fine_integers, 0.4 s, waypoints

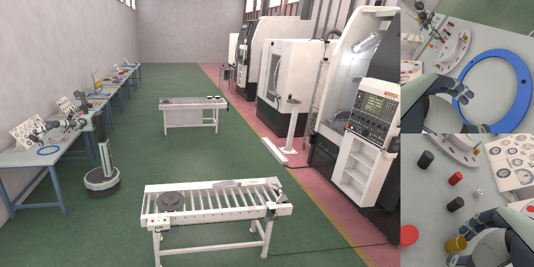R 524 -414 879, 0 1 -100, 58 82 1, 32, tips 12 17 105, 20 62 105, 5 61 106, -8 34 55. L 503 405 968, -1 -1 -100, 0 100 -1, 41, tips 13 -12 104, 20 -66 105, 5 -67 105, -8 -34 56. Base. Camera -1120 3157 2307, -12 -91 -41, -99 12 1
52448,-41400,87858,-9524,-29908,-197,3161,1231,1725,10458,1994,6170,10543,527,6122,10570,-820,3374,5505,50275,40523,96823,58,-31306,84,4139,1273,-1245,10428,1974,-6634,10505,521,-6654,10509,-836,-3403,5558,0,0,0

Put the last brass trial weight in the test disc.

52438,-41309,87555,-9522,-29902,-193,1233,1239,2523,10463,1997,5258,10550,527,5195,10580,-822,3372,5513,50280,40516,96820,58,-31306,85,4167,1284,-1200,10412,1970,-6641,10502,522,-6646,10512,-837,-3433,5528,-13,-9,-1
